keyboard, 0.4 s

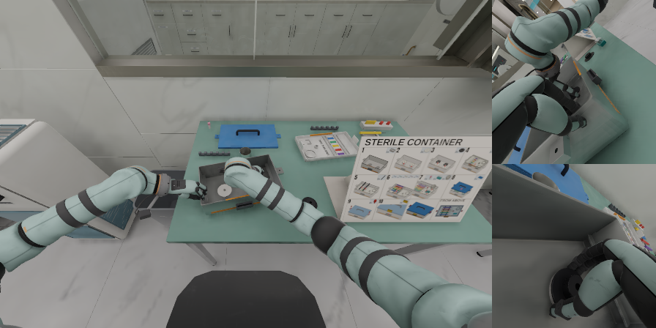R 30 562 356, 0 100 0, 65 0 76, 48, tips 10 4 105, 18 63 105, 4 66 105. L -153 502 255, 30 95 8, -92 31 -24, 0, tips 12 -35 104, 17 -45 106, 4 -46 105. Base. Head 0 44. Camera 579, 0 78 62, 100 0 0

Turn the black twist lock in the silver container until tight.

R> d2 f1 s1 e22 x19 thumb 1 0 1 L> thumb 1 1 0
